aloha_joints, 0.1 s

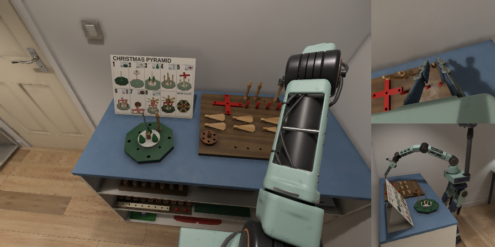R joints 14 60 -27 56 60 41 -58, 794 -291 155, 62 -1 -78, -1 -100 0, 24. Torso joints 406. Base. Head 5 48. Camera -1 142 681, 67 6 -74, 9 -100 0
[0.241, 1.052, -0.476, 0.982, 1.048, 0.724, -1.016, 0.17, 0.406, 0.000, 0.000, 0.000, 0.089, 0.839]

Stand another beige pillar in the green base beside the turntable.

[0.241, 1.053, -0.476, 0.980, 1.048, 0.724, -1.015, 0.00, 0.406, 0.000, 0.000, 0.000, 0.089, 0.837]
